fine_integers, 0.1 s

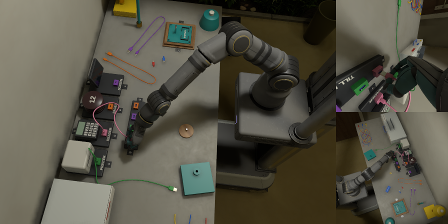R 597 260 57, 67 -12 -73, -6 98 -21, 5, tips 16 26 90, 15 50 92, 5 38 52. Base. Camera 438 621 1047, 2 -44 -90, -99 -12 4
59738,26019,5714,-1654,23957,-2261,491,1559,2632,9040,1522,4998,9183,529,3769,5234,0,0,0

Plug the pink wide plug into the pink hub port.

59715,25962,5564,-1702,23991,-2236,0,1622,3468,8645,1704,4060,8642,531,3771,5253,1,-11,0
